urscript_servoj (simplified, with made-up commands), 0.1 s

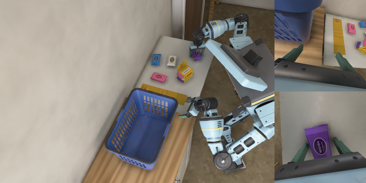R joints 124 125 -109 127 -101 82 97, 204 -553 16, 1 0 -100, 100 -7 1, 83. L joints 88 22 -59 129 45 -94 48, 459 -2 168, 53 -42 -73, -62 -79 0, 110. Torso joints 411. Base. Camera 730 810 1566, 0 -59 -81, -98 16 -12
right: servoj([2.1601, 2.1823, -1.9069, 2.2082, -1.7644, 1.4240, 1.6965])
right: rq_move(62)
left: servoj([1.5412, 0.3893, -1.0269, 2.2492, 0.7834, -1.6372, 0.8303])
left: rq_move(0)
set_torso([0.411])
set_base([0.000, 0.000, 0.0000])

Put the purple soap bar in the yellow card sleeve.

right: rq_move(132)
set_base([0.000, 0.000, 0.0001])
